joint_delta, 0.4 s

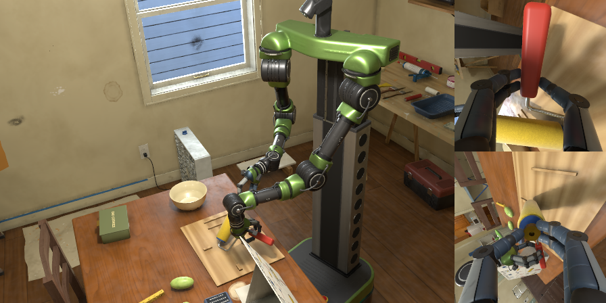R joints -31 -36 120 -102 -32 -68, 420 -133 924, 77 10 -63, -64 10 -76, 19, tips 0 -18 144, 12 18 146, -12 19 146. L joints -20 28 64 -1 -94 -154, 500 26 859, -67 -4 -74, 73 9 -67, 23, tips 0 20 144, 12 -20 146, -12 -21 146. Torso joints 673. Base. Camera 1495 1147 2166, -54 -67 -51, -75 66 -8

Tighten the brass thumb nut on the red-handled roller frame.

R411535503667240583484t500526487i500478491m500477490 L501502496501499499486t500474488i500525490m500525488 B500500500
